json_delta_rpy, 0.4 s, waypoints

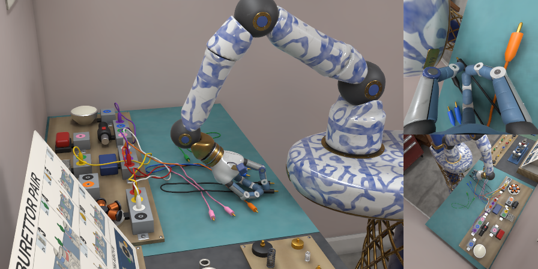R 304 76 824, -74 -6 -67, 67 5 -74, 11, tips 0 -23 146, 7 -6 138, -6 -6 138. Base. Camera 407 1186 1476, 4 -91 -41, -100 -4 1

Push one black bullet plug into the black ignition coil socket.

{"arm": {"position": {"x": 21.5, "y": 0.3, "z": 44.1}, "rotation": {"roll": 0.9, "pitch": -4.2, "yaw": 0.0}, "grip": 0.11, "thumb": {"thumb_x": 0.0, "thumb_y": -5.1, "thumb_z": 1.7}, "index": {"index_x": -16.0, "index_y": 1.1, "index_z": -9.5}, "middle": {"middle_x": 16.9, "middle_y": 1.8, "middle_z": -9.8}}, "base": {"forward": 0.1, "left": 0.0, "turn_left": 0.0}}
